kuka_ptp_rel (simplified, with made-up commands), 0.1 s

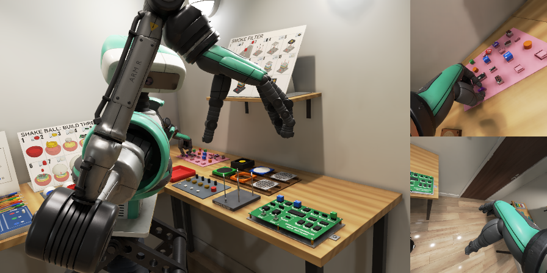R joints -21 80 95 117 99 -115 18, 299 -434 384, 0 -1 -100, 100 0 0, 96, tips 15 -12 123, 21 106 124, 4 106 125, -13 107 122, -28 104 102. L joints 116 134 -104 81 98 -49 -29, 175 768 30, 4 2 -100, -87 -50 -4, 5, tips 15 -33 124, 16 -61 126, 6 -44 74, -10 -40 66, -22 -39 59. Torso joints 195. Base. Camera 216 -901 486, 4 98 -21, 99 -6 -9

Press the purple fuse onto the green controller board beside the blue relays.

L: PTP_REL {A1 -0.02, A2 0.03, A3 -0.01, A4 0.06, A5 -0.01, A6 0.04, A7 0.02}
L: GRIP(3.7)
L: SET_thumb({thumb_x 0.0, thumb_y -1.0, thumb_z 0.0})
L: SET_index({index_x -0.4, index_y 1.8, index_z 0.3})
